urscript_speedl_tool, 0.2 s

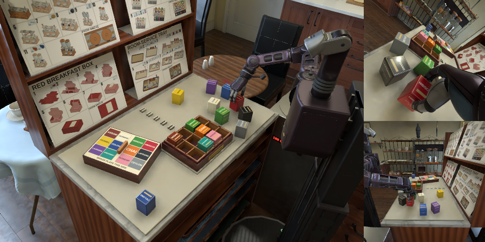R 314 902 1276, 0 100 0, -77 0 -64, 47, tips 13 9 105, 20 68 105, 6 68 105, -8 34 50, -18 33 45. Base. Camera 994, 2 64 77, 100 -3 0

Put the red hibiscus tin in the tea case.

speedl(in_tool([0.001, 0.050, -0.180, -0.01, 0.00, 0.29]), a=5)
rq_move(153)
set_thumb([0.000, 0.000, 0.000])
set_index([0.000, 0.000, 0.000])
set_middle([0.000, 0.000, 0.000])
set_ring([0.000, 0.000, -0.007])
set_little([-0.001, 0.003, -0.005])
set_base([0.000, 0.000, 0.00])
